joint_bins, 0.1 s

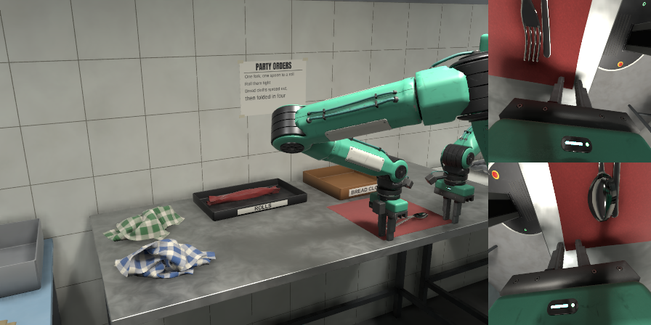R joints 73 38 -118 123 56 -67 9, 364 -146 13, -1 0 -100, 100 -7 -1, 23. L joints 73 35 -116 119 58 -67 0, 386 124 13, 0 -1 -100, -100 8 0, 23. Torso joints 781. Base. Camera -411 1031 567, 85 -46 -27, -48 -88 -3

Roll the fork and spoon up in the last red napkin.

128 128 128 128 128 128 128 47 128 128 128 128 128 128 128 45 128 128 128 128
